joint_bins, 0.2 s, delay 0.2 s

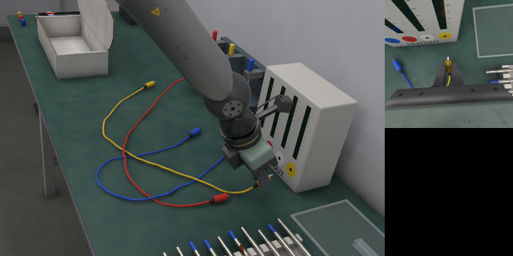R joints 23 44 12 96 -2 12 -15, 686 -137 41, 50 0 -87, 1 -100 0, 12. Torso joints 485. Camera 217 -674 565, 42 74 -53, 90 -43 12

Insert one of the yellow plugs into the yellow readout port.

129 131 129 127 128 128 127 71 128
